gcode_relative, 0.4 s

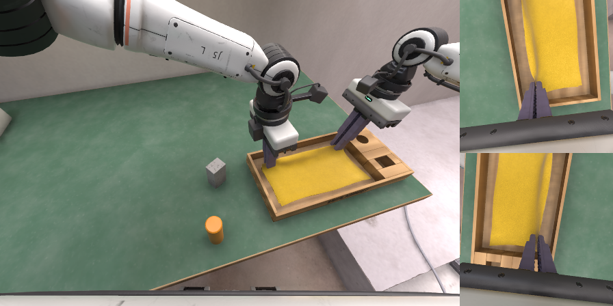R 497 -310 39, -4 14 -99, 96 29 0, 7. L 434 -105 40, 4 -15 -99, -95 -30 1, 3. Base. Head 0 52. Camera 145 0 440, 62 0 -78, 0 -100 0

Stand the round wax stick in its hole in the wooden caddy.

T1 G91 G1 X0.0 Y0.0 Z1.9 A0.0 B0.0 C0.0 S27.6
T2 G91 G1 X0.1 Y0.0 Z1.8 A0.0 B0.0 C0.0 S27.6
